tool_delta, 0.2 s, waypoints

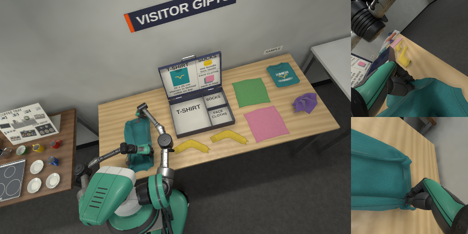R -485 1420 772, 27 96 5, -91 23 33, 0, tips 15 45 125, 23 51 126, 4 49 126, -12 47 121, -27 49 110. L -410 1404 448, 20 98 4, -98 20 -8, 0, tips 15 -38 125, 23 -51 126, 4 -50 126, -12 -47 121, -28 -49 109. Base. Camera 2270, -14 87 47, 99 16 0

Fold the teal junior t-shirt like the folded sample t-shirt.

R503505498505498500500t504534483i495479490m501490495r500500500l500500500 L501509497504499497500t504465483i496520491m501511494r500500500l500500500 B500500500
